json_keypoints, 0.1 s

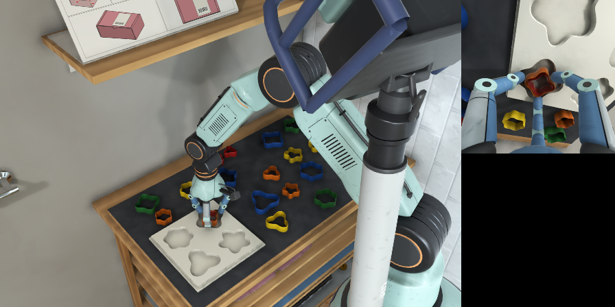R 491 119 901, 0 0 -100, 23 97 0, 51, tips 0 -34 147, 29 17 146, -29 16 147. Base. Camera -254 628 1823, 62 -49 -62, -64 -77 -3
{"arm": {"points": [490.7, 119.8, 1020.9, 482.7, 84.9, 901.1, 499.1, 153.9, 900.8], "thumb": [0.0, -33.6, 146.5], "index": [28.8, 16.6, 146.3], "middle": [-29.2, 16.4, 146.6]}, "base": [0.0, 0.0, 0.000]}

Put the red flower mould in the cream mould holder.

{"arm": {"points": [490.8, 119.8, 1024.9, 482.6, 84.5, 905.0, 499.2, 154.2, 904.8], "thumb": [0.0, -33.9, 146.5], "index": [29.5, 17.1, 146.2], "middle": [-29.4, 16.9, 146.5]}, "base": [-0.1, 0.0, 0.000]}
